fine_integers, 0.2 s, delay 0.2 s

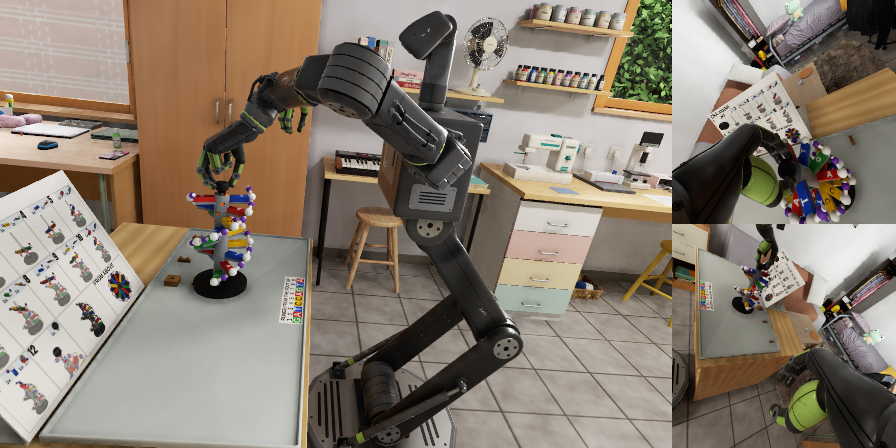R 359 -334 308, 0 0 -100, 71 70 0, 32, tips 15 23 124, 24 70 126, 6 70 125, -10 40 66, -21 39 60. L 490 164 263, -1 0 -100, -95 -31 1, 22, tips 15 -29 123, 25 -65 125, 6 -68 125, -10 -43 56, -22 -42 51. Base. Camera 321 1056 547, -9 -92 -37, -99 5 11
35880,-33392,30754,-12074,-28979,50,3157,1465,2347,12410,2387,6986,12561,607,7021,12495,-955,4022,6581,-2138,3911,5957,48986,16358,26343,25403,-18419,-138,2207,1502,-2921,12350,2450,-6491,12540,599,-6765,12498,-1031,-4273,5562,-2194,-4176,5091,0,0,0

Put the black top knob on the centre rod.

35880,-33386,30756,-12075,-28974,65,3191,1458,2342,12413,2393,7072,12573,605,7017,12491,-959,4032,6536,-2108,3925,5924,48835,16550,26342,16450,-26686,-8,713,1500,-4437,11867,2275,-5509,12249,580,-5961,12206,-1044,-4300,5517,-2127,-4099,5118,-7,2,2
